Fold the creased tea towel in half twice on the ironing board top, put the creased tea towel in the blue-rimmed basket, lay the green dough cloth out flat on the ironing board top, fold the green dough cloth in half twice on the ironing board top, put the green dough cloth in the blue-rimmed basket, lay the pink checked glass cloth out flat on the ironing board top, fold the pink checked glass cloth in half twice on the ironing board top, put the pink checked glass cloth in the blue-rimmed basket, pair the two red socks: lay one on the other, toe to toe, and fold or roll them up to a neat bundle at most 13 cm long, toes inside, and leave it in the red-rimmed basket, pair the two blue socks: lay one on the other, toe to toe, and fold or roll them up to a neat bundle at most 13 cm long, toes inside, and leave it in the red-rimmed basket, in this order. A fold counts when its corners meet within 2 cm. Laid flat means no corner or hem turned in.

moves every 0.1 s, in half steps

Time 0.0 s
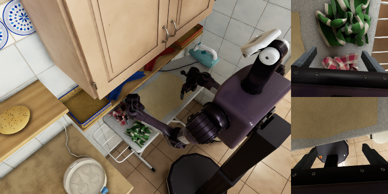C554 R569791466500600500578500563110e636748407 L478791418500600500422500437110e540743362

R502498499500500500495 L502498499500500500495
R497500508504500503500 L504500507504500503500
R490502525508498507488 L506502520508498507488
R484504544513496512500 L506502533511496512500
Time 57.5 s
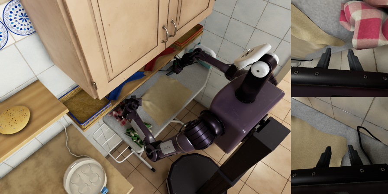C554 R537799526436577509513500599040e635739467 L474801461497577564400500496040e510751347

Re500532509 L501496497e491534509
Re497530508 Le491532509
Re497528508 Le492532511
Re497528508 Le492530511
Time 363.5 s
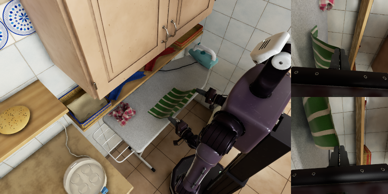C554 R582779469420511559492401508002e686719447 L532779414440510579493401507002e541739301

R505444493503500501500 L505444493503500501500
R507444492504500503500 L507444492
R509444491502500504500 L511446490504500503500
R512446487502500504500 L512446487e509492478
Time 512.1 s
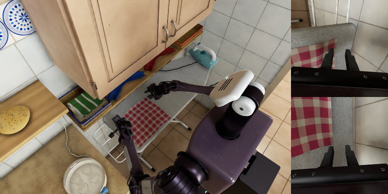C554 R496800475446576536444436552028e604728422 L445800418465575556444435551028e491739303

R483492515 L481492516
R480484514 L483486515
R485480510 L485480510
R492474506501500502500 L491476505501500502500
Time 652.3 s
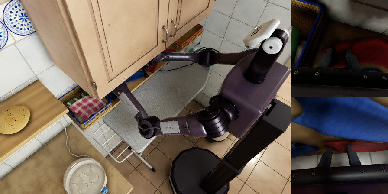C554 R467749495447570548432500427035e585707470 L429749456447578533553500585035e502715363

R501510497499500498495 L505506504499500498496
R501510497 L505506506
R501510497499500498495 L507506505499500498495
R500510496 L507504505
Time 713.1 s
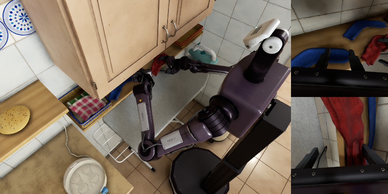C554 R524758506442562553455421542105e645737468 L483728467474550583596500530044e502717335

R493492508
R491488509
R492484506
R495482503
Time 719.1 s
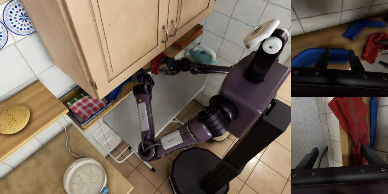C554 R525759504442562553455421542105e647737468 L483728466474550583596500530044e502717335

R516500496
R513498495
R513498495
R515500495
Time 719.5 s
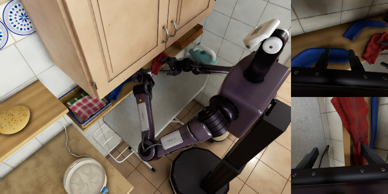C554 R528759503442562553455421542105e649736468 L483728466474550583596500530044e502717335

R516500496
R514498497
R514498497
R513500495
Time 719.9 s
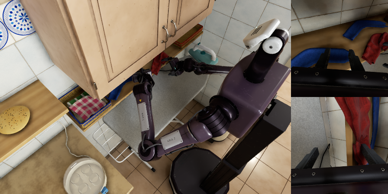C554 R531759503442562553455421542105e652736468 L483728466474550583596500530044e502717335

R513500495
R513498495
R512498496
hold
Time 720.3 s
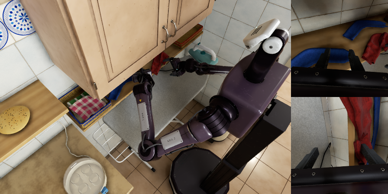C554 R533759502442562553455421542105e655735468 L483728466474550583596500530044e502717335

hold
hold
R502486499504500503500
R502472499506500508493
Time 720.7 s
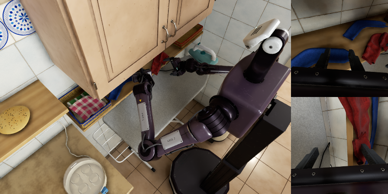C554 R533757502441560554456420540105e655735468 L483728467474550583596500530044e502717335

R500470500510500511500
R502472499513502512486
R504474495514504515500
R508480494515504517479
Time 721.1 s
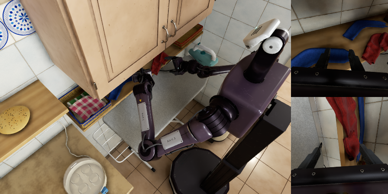C554 R533752502437548561465412533089e656731474 L483728467474550583596500530044e502717335

R510484493518504518500
R511486490518504518493
R510490493518506518500
R507492496518506518494
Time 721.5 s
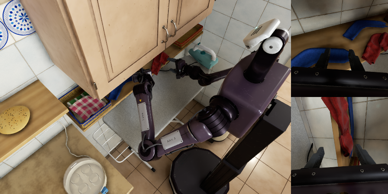C554 R535749500433530568479405521071e656731474 L483728466474550583596500530044e502717335

R503494496518504518500
R503496496518504518496
R504498498516504514500
R502500499513504512500
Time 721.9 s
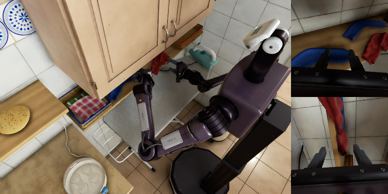C554 R535749500433513573491401509066e654734471 L483728466474550583596500530044e502717335

R502500499
hold
R504498498501500502500
hold
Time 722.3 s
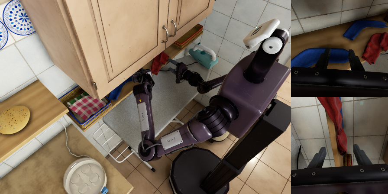C554 R535749500433510574493401508066e653735470 L483728466474550583596500530044e502717335

hold
R493502504495496494503
R484504508489492488509
R481504512486490487500
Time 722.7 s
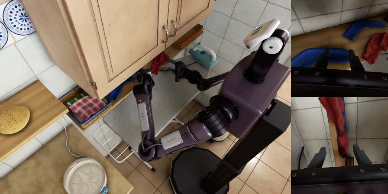C554 R533749501431518570487402512070e653733472 L483728466474550583596500530044e502717335

R483508511484488486514
R487510509483488484500
R488510508485488483500
R491512509485488483500
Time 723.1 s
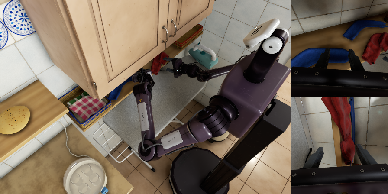C554 R529752504429535561474406523080e656728477 L483728467474550583596500530044e502717335

R496514509486488482500
R498518505488490486500
R500520500490492489500
R502522499
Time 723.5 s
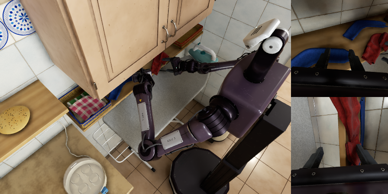C554 R528756505429546553463411528080e658726479 L483728467474550583596500530044e502717335

R503520496
R503512496
hold
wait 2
R501500497
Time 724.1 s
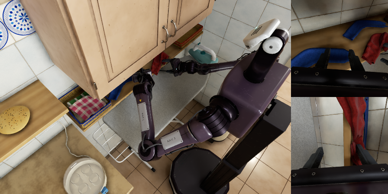C554 R529759505429546553463411528081e658726479 L483728467474550583596500530044e502717335

R501502497
hold
R502502499499500498500
R502504499
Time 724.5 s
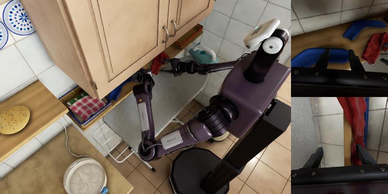C554 R528759505429547553463412528081e657726479 L483728466474550583596500530044e502717335

hold
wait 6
R504502495
R507502492
R509502491
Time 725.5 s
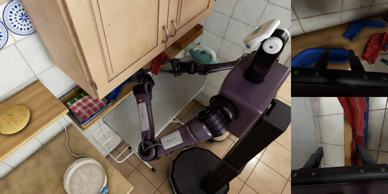C554 R529759505429547553463411528081e658726479 L483728467474550583596500530044e502717335

R511502490
R511502490
R509502491
R510502493
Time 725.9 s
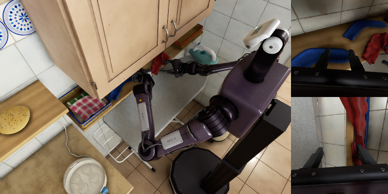C554 R530759503429547553463412528081e659726479 L483728466474550583596500530044e502717335

R510500493
R509500491
R507502492
R506502495
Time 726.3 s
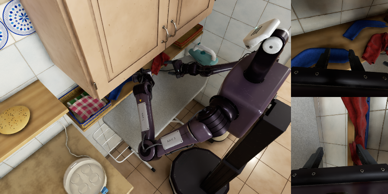C554 R532759502429547553463412528081e660725478 L483728467474550583596500530044e502717335

hold
hold
hold
R501488502505498504494
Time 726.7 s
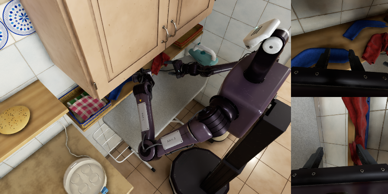C554 R532759502429546553463411527081e661725478 L483728467474550583596500530044e502717335

R499478503508496512489
R498474501510494515500
R499476498513494516484
R500480500514496518500
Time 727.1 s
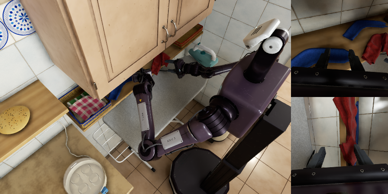C554 R531754502422533553473406518064e662724479 L483728467474550583596500530044e502717335

R500484500512498519491
R501486497512498519500
R501486497512498519496
R501490497511498517500
